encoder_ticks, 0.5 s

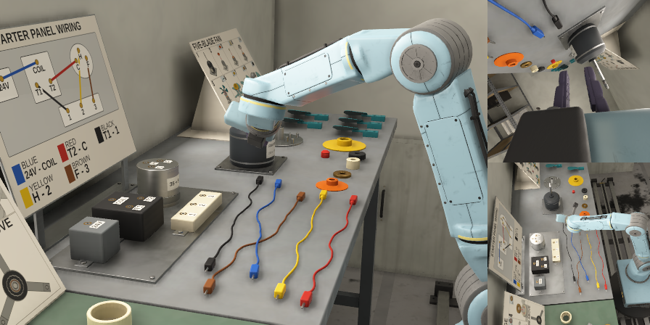R joints -8 14 -28 103 -68 52 -80, 524 -258 121, 22 -76 -61, 95 3 32, 22. Torso joints 266. Base. Camera 160 1040 481, 28 -91 -29, -95 -30 0
1955,2209,1731,3222,1269,2644,1139,22,266,0,0,2048

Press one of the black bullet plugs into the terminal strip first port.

1985,2323,1720,3228,1226,2640,1047,22,266,0,0,2048
